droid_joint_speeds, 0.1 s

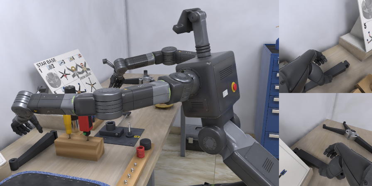R joints 106 5 -100 61 53 -84 135, 722 -39 86, 42 21 -88, 43 -90 0, 49, tips 15 15 124, 21 79 126, 4 79 126, -12 79 121, -28 81 110. L joints 117 78 -109 52 131 -60 -16, 539 614 110, 9 -45 -89, -98 -19 0, 49, tips 15 -14 124, 20 -78 125, 4 -79 125, -12 -79 121, -28 -81 109. Torso joints 158. Base. Camera -448 1118 591, 60 -74 -32, -79 -62 -4

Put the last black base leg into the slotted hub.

[0.00, 0.00, 0.00, 0.01, 0.00, 0.00, 0.00, 0.49, 0.000, 0.000, 0.000, 0.000, 0.000, 0.000, 0.000, 0.000, 0.000, 0.000, 0.000, 0.000, 0.000, 0.000, 0.000, -0.17, 0.01, 0.02, -0.02, 0.13, 0.09, -0.13, 0.49, 0.000, 0.000, 0.000, 0.000, 0.000, 0.000, 0.000, 0.000, 0.000, 0.000, 0.000, 0.000, 0.000, 0.000, 0.000, 0.000, 0.000, 0.000, 0.00]
